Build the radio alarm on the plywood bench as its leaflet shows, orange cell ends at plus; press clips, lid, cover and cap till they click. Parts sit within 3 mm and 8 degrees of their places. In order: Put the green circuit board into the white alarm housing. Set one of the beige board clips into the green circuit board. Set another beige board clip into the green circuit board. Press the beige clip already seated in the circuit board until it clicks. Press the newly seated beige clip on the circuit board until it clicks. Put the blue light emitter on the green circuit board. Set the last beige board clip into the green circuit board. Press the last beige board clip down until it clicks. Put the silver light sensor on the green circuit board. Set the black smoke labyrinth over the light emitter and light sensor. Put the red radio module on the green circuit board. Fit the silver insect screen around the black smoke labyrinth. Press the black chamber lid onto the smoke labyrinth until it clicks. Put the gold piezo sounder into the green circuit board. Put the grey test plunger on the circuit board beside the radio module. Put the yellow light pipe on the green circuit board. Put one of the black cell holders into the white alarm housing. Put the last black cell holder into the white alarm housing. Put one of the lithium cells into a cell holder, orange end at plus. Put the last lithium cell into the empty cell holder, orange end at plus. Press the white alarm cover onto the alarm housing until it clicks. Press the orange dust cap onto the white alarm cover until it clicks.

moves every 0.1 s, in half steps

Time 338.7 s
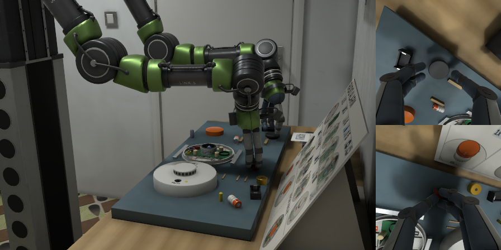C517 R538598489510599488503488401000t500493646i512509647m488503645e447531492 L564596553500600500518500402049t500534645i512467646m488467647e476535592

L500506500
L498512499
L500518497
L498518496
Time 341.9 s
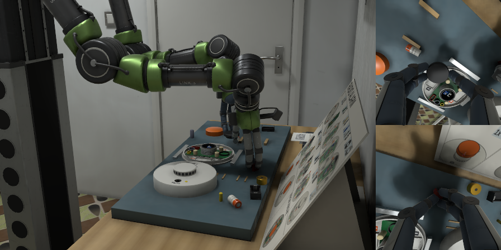C517 R538598489510599488503488401000t500493646i512509647m488503645e447531491 L526589526502600501517501402038t500528645i512473646m488472647e451543592

L396504433
L421512449500500500500
L451512469
hold
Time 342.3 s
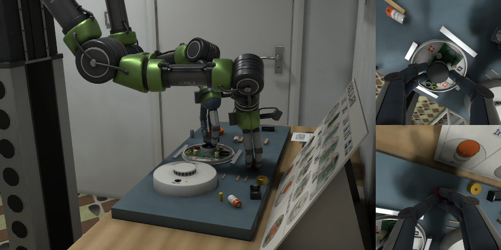C517 R538598488510599488503488401000t500493646i512509647m488503645e447531491 L513590517503600502517501402038t500528645i512473646m488472647e446544593

hold
R499498502
hold
hold
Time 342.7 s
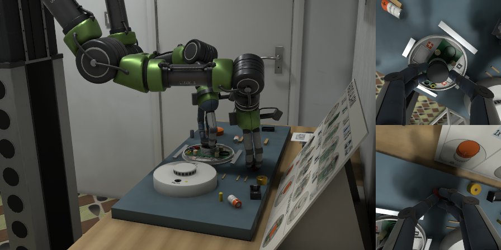C517 R538598489510599488503488401000t500493646i512509647m488503645e447531491 L512591516503600502517501402038t500528645i512473646m488472647e445544593

L497498500500500490500
L496498499503500480500
L493500500503500475500
L494500501505500476500
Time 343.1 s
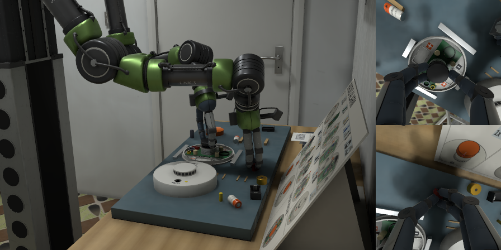C517 R538598489510599488503488401000t500493646i512509647m488503645e447531492 L512591516510599502517501402038t500528645i512473646m488472647e443545594

L494502501
L497504500503500490500
L497504500
L496504499
